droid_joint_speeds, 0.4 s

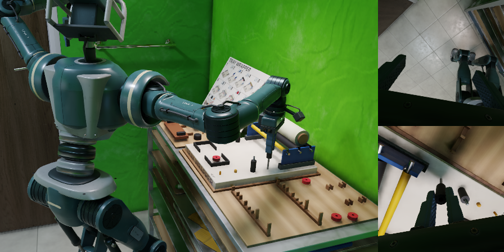R joints 82 112 -75 107 -85 97 83, 250 -563 118, 0 0 -100, -100 -5 0, 16. L joints 2 133 11 94 135 -97 10, 357 412 328, 0 0 -100, 0 -100 0, 110. Torso joints 356. Base. Camera -857 -905 640, 80 47 -37, 52 -86 3

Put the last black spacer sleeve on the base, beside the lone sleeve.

[-0.09, 0.02, -0.22, 0.03, -0.06, -0.31, 0.00, 0.93, 0.00, 0.00, 0.00, 0.00, 0.00, 0.00, 0.00, 0.00, 0.000, 0.000, 0.000, 0.000]
